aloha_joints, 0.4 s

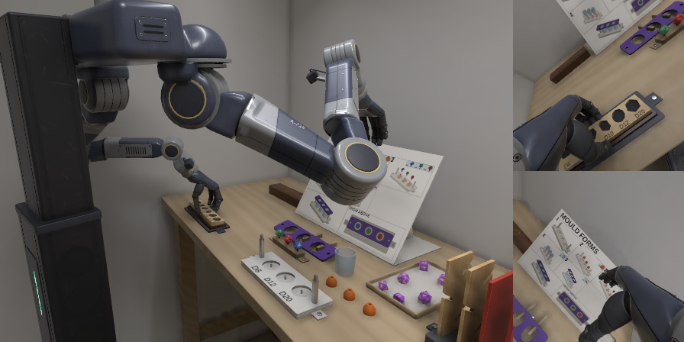R joints 53 68 -52 102 51 -97 27, 525 -274 293, 0 0 -100, 100 0 0, 96, tips 15 -12 123, 21 106 124, 4 106 125, -13 107 122, -28 104 102. L joints 90 49 -119 116 34 -57 23, 370 188 30, -12 -4 -99, -94 33 10, 38, tips 16 -19 124, 20 -72 126, 4 -72 125, -12 -70 122, -28 -68 110. Torso joints 630. Base. Camera -293 -759 469, 66 70 -26, 72 -69 -1
[1.574, 0.856, -2.071, 2.031, 0.593, -0.997, 0.395, 0.39, 0.016, -0.019, 0.124, 0.020, -0.072, 0.126, 0.004, -0.072, 0.125, -0.012, -0.070, 0.122, -0.028, -0.068, 0.110, 0.917, 1.184, -0.916, 1.784, 0.886, -1.694, 0.470, 1.00, 0.015, -0.012, 0.123, 0.021, 0.106, 0.124, 0.004, 0.106, 0.125, -0.013, 0.107, 0.122, -0.028, 0.104, 0.102, 0.630, 0.000, 0.000, 0.000]

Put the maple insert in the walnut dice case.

[1.658, 0.900, -2.179, 2.038, 0.543, -0.819, 0.420, 0.24, 0.015, -0.053, 0.113, 0.021, -0.053, 0.120, 0.004, -0.061, 0.122, -0.012, -0.066, 0.121, -0.028, -0.068, 0.110, 0.915, 1.184, -0.916, 1.781, 0.885, -1.693, 0.470, 1.00, 0.015, -0.012, 0.123, 0.021, 0.106, 0.124, 0.004, 0.106, 0.125, -0.013, 0.107, 0.122, -0.028, 0.104, 0.102, 0.631, 0.000, 0.000, 0.000]
